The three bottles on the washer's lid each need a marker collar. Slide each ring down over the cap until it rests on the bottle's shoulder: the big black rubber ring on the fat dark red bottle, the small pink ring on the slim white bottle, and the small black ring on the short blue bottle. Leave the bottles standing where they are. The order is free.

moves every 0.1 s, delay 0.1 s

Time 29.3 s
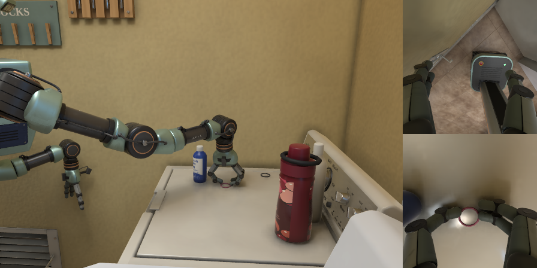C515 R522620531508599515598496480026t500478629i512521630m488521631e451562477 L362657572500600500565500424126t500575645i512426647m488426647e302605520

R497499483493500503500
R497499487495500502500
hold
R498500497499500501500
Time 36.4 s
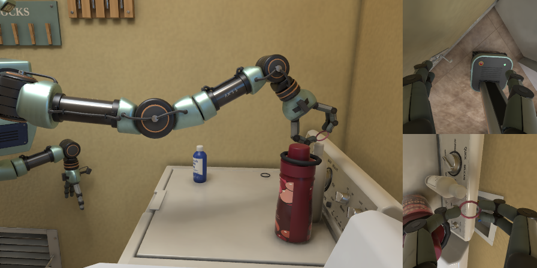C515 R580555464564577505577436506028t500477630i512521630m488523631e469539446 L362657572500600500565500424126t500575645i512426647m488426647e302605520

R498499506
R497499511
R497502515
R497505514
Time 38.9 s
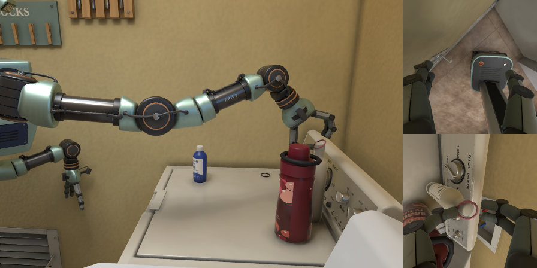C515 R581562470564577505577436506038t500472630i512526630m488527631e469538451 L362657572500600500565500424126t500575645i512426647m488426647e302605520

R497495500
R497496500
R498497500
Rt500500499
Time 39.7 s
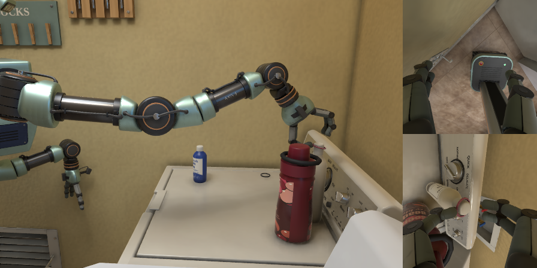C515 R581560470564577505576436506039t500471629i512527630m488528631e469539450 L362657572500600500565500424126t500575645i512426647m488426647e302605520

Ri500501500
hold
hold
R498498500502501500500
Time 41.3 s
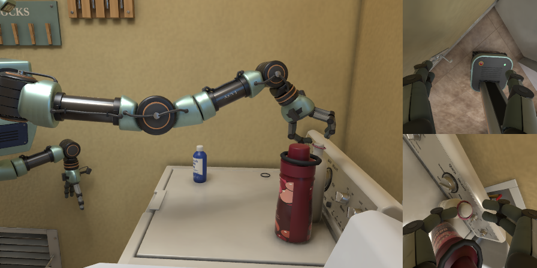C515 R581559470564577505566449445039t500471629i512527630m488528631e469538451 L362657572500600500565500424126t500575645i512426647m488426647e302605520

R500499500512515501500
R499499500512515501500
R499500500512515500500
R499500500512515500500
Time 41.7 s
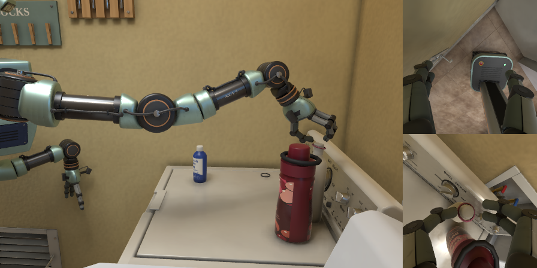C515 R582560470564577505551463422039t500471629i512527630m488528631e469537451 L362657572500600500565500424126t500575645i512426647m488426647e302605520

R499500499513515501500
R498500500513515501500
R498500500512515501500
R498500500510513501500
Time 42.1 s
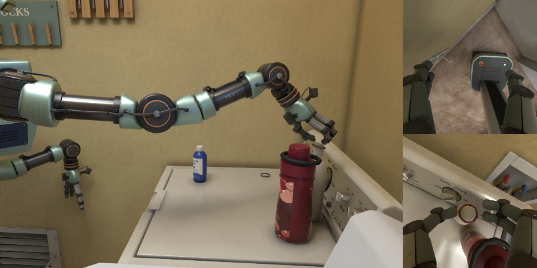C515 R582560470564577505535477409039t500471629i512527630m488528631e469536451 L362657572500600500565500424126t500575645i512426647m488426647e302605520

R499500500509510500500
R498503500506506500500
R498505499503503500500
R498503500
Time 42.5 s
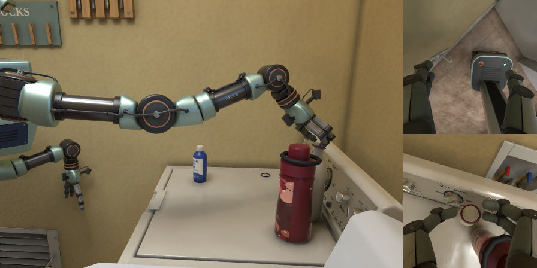C515 R582562470564577505523488403039t500471629i512527630m488528631e469537451 L362657572500600500565500424126t500575645i512426647m488426647e302605520

R498500500
hold
Rt500505500i500495500m500495499
hold
Rm500495500
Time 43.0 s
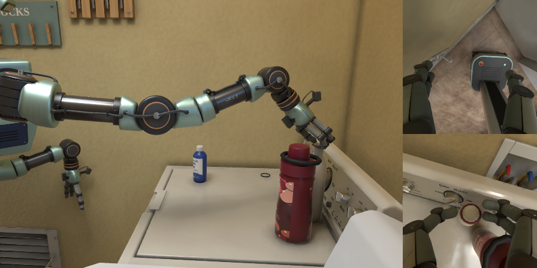C515 R582563470564577505523488403037t500472629i512526630m488527631e469538451 L362657572500600500565500424126t500575645i512426647m488426647e302605520

Rt500499500i500499500m500499500
Rt500501499i500499499m500499499
Rt500501500i500499500m500499500
Rt500501500
Rt500501500i500498500m500498500
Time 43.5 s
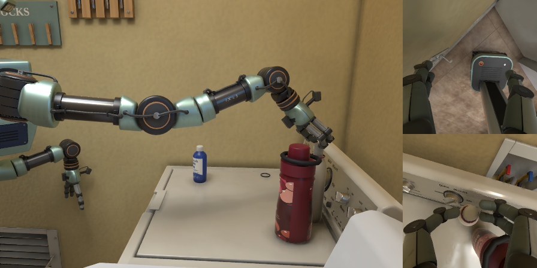C515 R582562470564577505523488403028t500476629i512522630m488522630e469538451 L362657572500600500565500424126t500575645i512426647m488426647e302605520

R498500500i500499500m500499500
R498503500t500501500i500500501
R498506500m500501500
R498507500
R498508500
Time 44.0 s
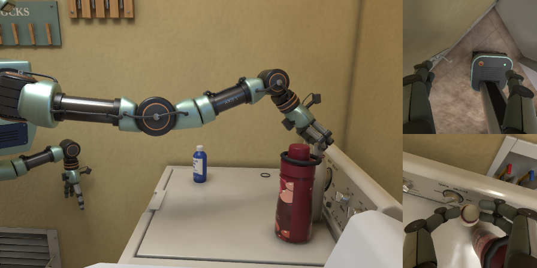C515 R582565470564577505523488403028t500477629i512522631m488522630e469539451 L362657572500600500565500424126t500575645i512426647m488426647e302605520

R498508500
R498508500
R498507500
R498504500m500499500
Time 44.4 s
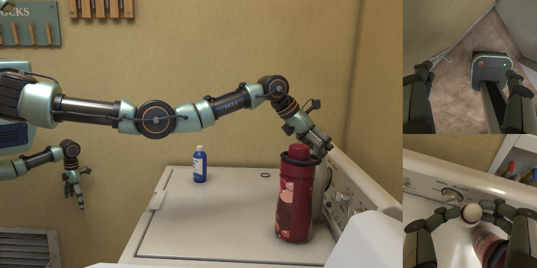C515 R582569470564577505523488403028t500477629i512522631m488523630e468541450 L362657572500600500565500424126t500575645i512426647m488426647e302605520

Rm500499501
R497500500
hold
hold
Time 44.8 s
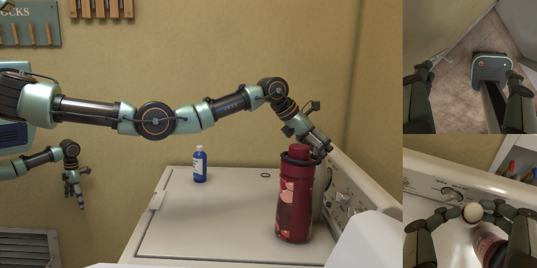C515 R582569470564576505523488403028t500477629i512522631m488522631e468541450 L362657572500600500565500424126t500575645i512426647m488426647e302605520

hold
hold
hold
R498500500
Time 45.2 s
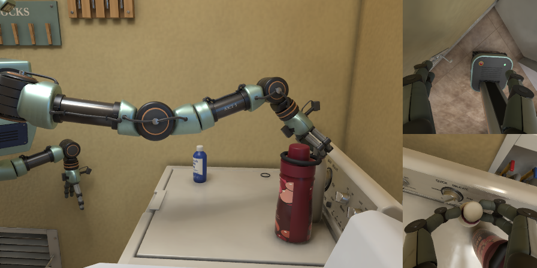C515 R582569470564576505523488403027t500477629i512522631m488521631e468541450 L362657572500600500565500424126t500575645i512426647m488426647e302605520

hold
hold
hold
hold
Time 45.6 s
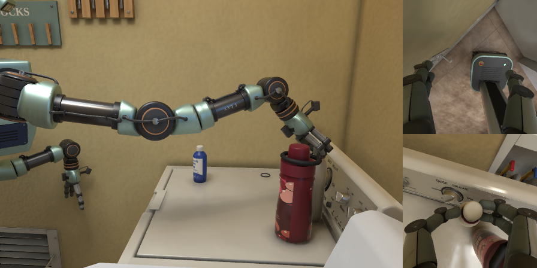C515 R582569470564576505523488403027t500477629i512522631m488521631e468541450 L362657572500600500565500424126t500575645i512426647m488426647e302605520

Rt500493500i500506499m500508500
Ri500507499m500511500
Rm500511500
Ri500503500m500508500
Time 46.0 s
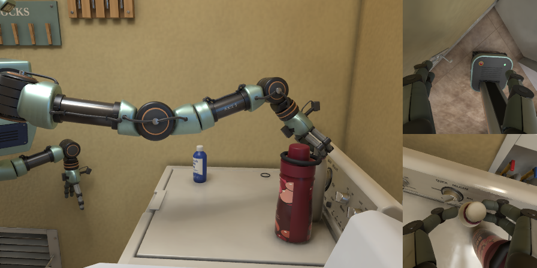C515 R582569470564577505523488403039t500471629i512527630m488528630e468541450 L362657572500600500565500424126t500575645i512426647m488426647e302605520

hold
hold
R498496500m500501501
R498491500m500498501
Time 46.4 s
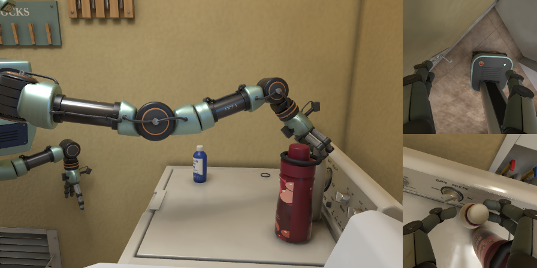C515 R582569470564577505523488403044t500470629i512529630m488533630e468541450 L362657572500600500565500424126t500575645i512426647m488426647e302605520

R498482500m500496500
R498473500m500496500
R498468502500500499500t500495504i500507506m500505506
R499468509500499498500t500492510i500508510m500507510
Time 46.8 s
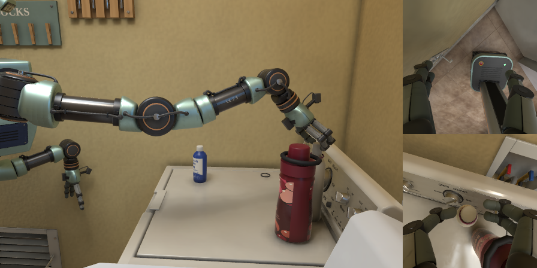C515 R582562470564577505523488403043t500470629i512529631m488530631e469538451 L362657572500600500565500424126t500575645i512426647m488426647e302605520

R500473518499496496500t500490511
R501482529499494494500i500506506m500505506
R501492538499493493500t500495503
R498503545499492493500t500498501i500503502
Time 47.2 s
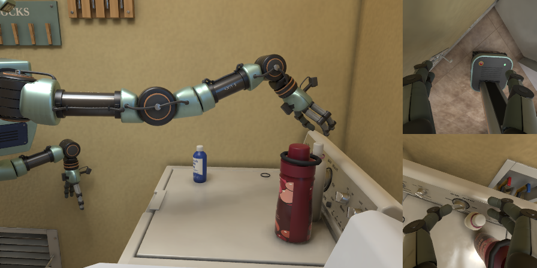C515 R583553480568572509528486405063t500459641i512539641m488539641e469532455 L362657572500600500565500424126t500575645i512426647m488426647e302605520

R494510550500492493500
R491514551500492494500t500501499
R488514550500493495500
R485514550500493496500t500499500
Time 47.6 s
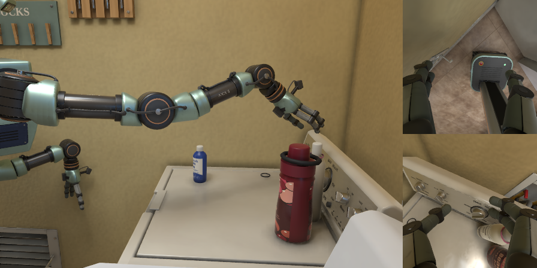C515 R582557500573566516537482409066t500458641i512541642m488541642e466537463 L362657572500600500565500424126t500575645i512426647m488426647e302605520

R483512550500493496500t500499500
R481511551499493495500
R480511550499493495500
R479512549500493495500
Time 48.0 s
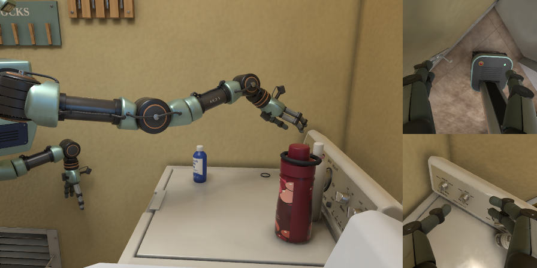C515 R574564524575561524545478414066t500458641i512541642m488541642e461543473 L362657572500600500565500424126t500575645i512426647m488426647e302605520

R479511546500494495500
R480511541500494495500
R482509535500495496500
R487506523500496497500
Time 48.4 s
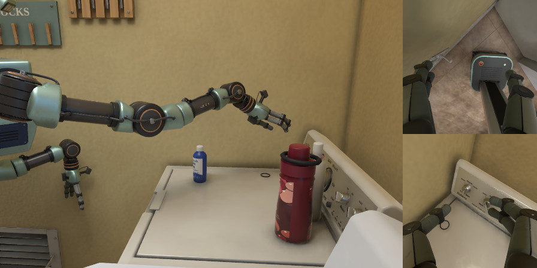C515 R567568542577556530551475418066t500458641i512541642m488541642e456547481 L362657572500600500565500424126t500575645i512426647m488426647e302605520

R492503513
R496501504
hold
hold
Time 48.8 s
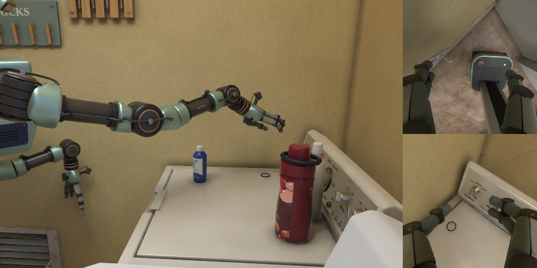C515 R565570546577555531552474419066t500458641i512541642m488541642e455547482 L362657572500600500565500424126t500575645i512426647m488426647e302605520

hold
hold
R499499497
hold
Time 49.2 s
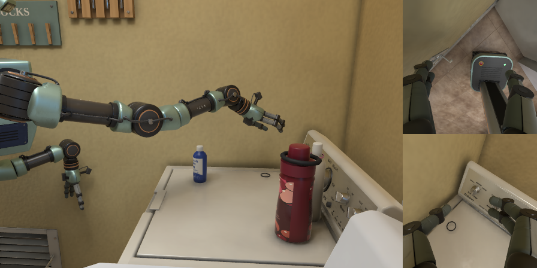C515 R565570546577555532552474419066t500458641i512541642m488541642e455547482 L362657572500600500565500424126t500575645i512426647m488426647e302605520

hold
hold
R498499499
R498503499e501503500 L499504500e501505501
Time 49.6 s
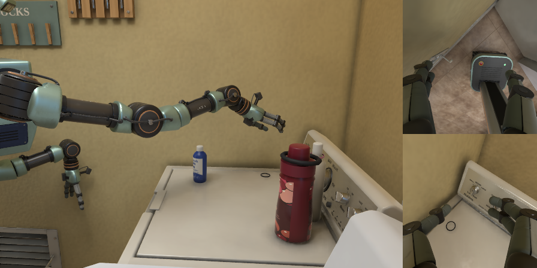C515 R565570545577555531552474419066t500458641i512541642m488541642e455548482 L362657572500600500565500424126t500575645i512426647m488426647e302605520

R499510499e501510500 L499511499e501512501
R499518499e501517500 L499518499e501520501
R499523499e500521500 L500523499e501523501
R498527499e500523500 L500528500e501523501
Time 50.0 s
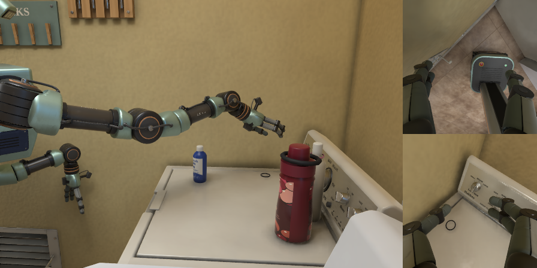C515 R565577545577555532552474419066t500458641i512541642m488541642e455555482 L362664572500600500565500424126t500575645i512426647m488426647e302611520

R498525499e500522500 L500526500e501522501
R498520499e500519500 L499521500e501521501
R499518499e501518501 L499520500e501521501
R498519499e501519501 L499520499e501522501
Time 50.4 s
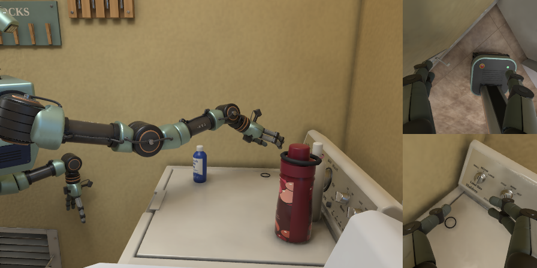C515 R565587545577555532552474419066t500458641i512541642m488541642e455564482 L362674572500600500565500424126t500575645i512426647m488426647e302620520

R499521499e500520500 L499522499e501523501
R499520499e500520500 L499521500e501522501
R499519499e500519500 L499520500e501522501
R498519499e500520500 L500520500e501522501
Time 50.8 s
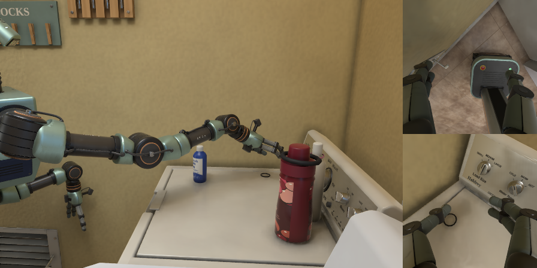C515 R565595545577555532552474419066t500458641i512541642m488541642e455571482 L362683572500600500565500424126t500575645i512426647m488426647e302627520

R498520499e500520501 L500521499e502522501
R498519500e500519501 L500519499e501522501
R499514500e501517501 L499514500e501522501
R498507499 L499508500e501514501
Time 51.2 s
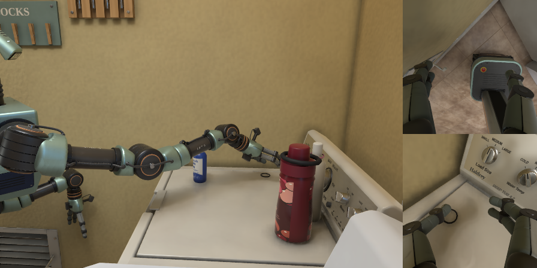C515 R565604545577555532552474419066t500458641i512541642m488541642e455580482 L362691572500600500565500424126t500575645i512426647m488426647e302636520

hold
hold
hold
hold
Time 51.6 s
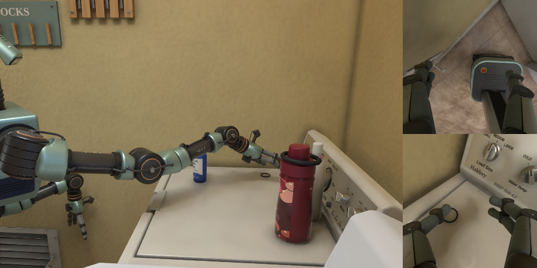C515 R565605545577555532552474419066t500458641i512541642m488541642e455583482 L362692572500600500565500424126t500575645i512426647m488426647e302640520

R499500499
R500501499502500499500
R502504499503501498500
R502511498503501498500
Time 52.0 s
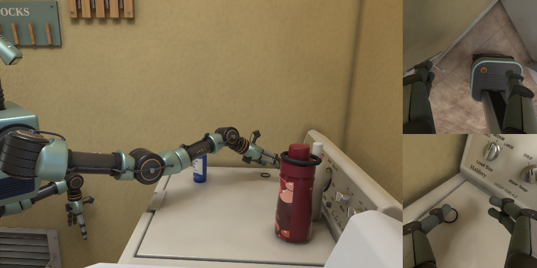C515 R565605545578554532552475418066t500458641i512541642m488541642e455583482 L362692572500600500565500424126t500575645i512426647m488426647e302640520

R502516498503501498500
R501519498
R500518499
R499512499
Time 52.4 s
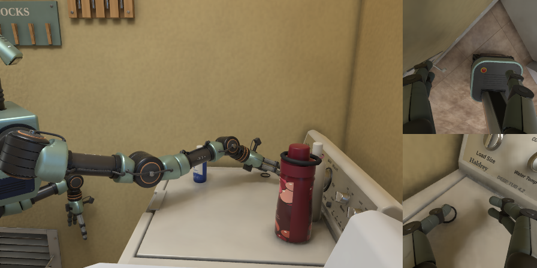C515 R567612545579552533550476417066t500458641i512541642m488541642e454586481 L362692572500600500565500424126t500575645i512426647m488426647e302640520

R498509499
R498504499
hold
R498501499500500500500t500500501
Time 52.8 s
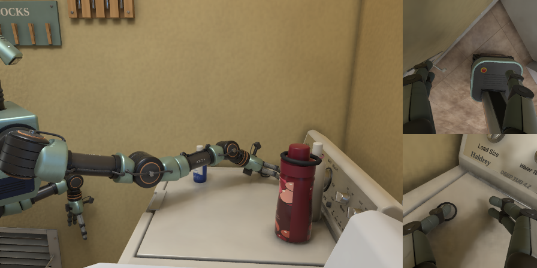C515 R567615545579551533550477417066t500458641i512541642m488541642e454586481 L362692572500600500565500424126t500575645i512426647m488426647e302640520

hold
hold
hold
R498501497499500502500
R496500495497500504500
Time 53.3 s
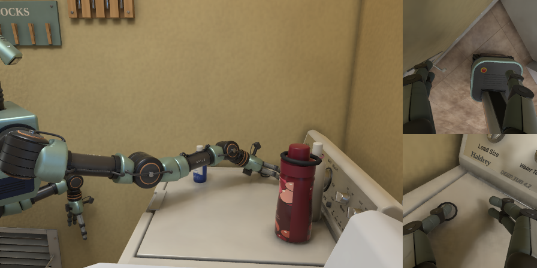C515 R567615545579551533550477417065t500459642i512541642m488541642e454586481 L362692572500600500565500424126t500575645i512426647m488426647e302640520

R492500493496500507500t500498500
R489500490494500509500
R486499487493500511500
R483500484492500513500
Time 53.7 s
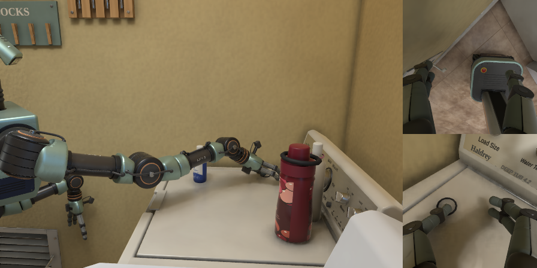C515 R564615542573561530552477418066t500458642i512541642m488541642e455586480 L362692572500600500565500424126t500575645i512426647m488426647e302640520

R480500482492500515500
R479500481491500516500
R479500481491500515500
R478501481491500515500
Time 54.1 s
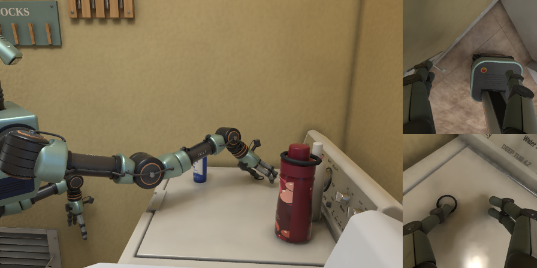C515 R557615536561575524556480420066t500458641i512541642m488541642e456585479 L362692572500600500565500424126t500575645i512426647m488426647e302640520

R478501480492500514500
R478501480492500514500
R478501480492500513500
R478501480492500513500
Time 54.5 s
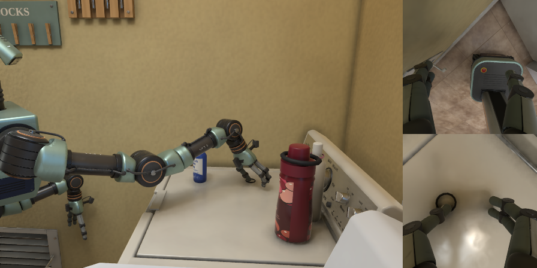C515 R547615528543589514560483422066t500458641i512541642m488541642e457583478 L362692572500600500565500424126t500575645i512426647m488426647e302640520

R478500480493500512500t500499501
R478500480493500512500
R479500482493500511500
R480500482494500511500
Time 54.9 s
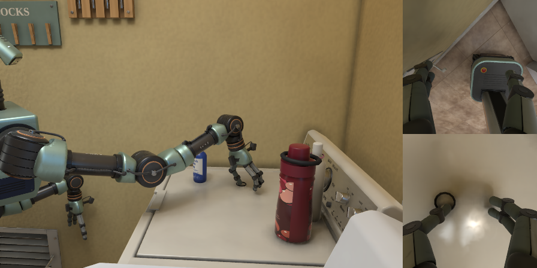C515 R539616521529596506563486423066t500458642i512541642m488541642e458584477 L362692572500600500565500424126t500575645i512426647m488426647e302640520

R482500484494500510500
R484500485495500508500
R487500489496500506500
R490500492497500505500t500500499
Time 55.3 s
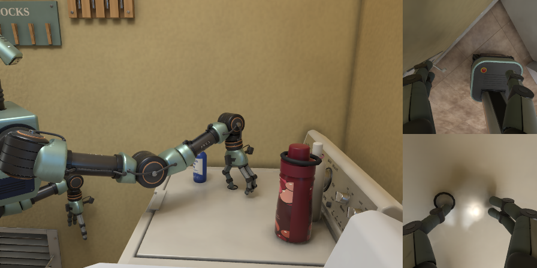C515 R531616514515599498564489424067t500457642i512541642m488541642e458584476 L362692572500600500565500424126t500575645i512426647m488426647e302640520

R494499495
R497499498
Rt500501500
hold
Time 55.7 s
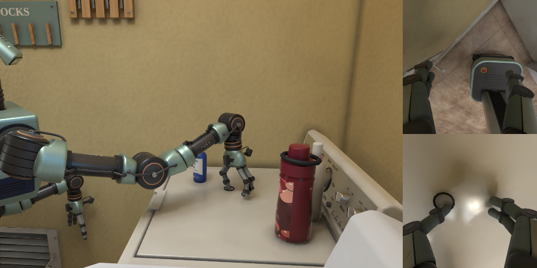C515 R529616512511599496565490425067t500457641i512541642m488541642e458584475 L362692572500600500565500424126t500575645i512426647m488426647e302640520

R499498499
R499495500
R499491500t500502497i500495494m500496494
R498490501500497501500t500508492i500489488m500489488
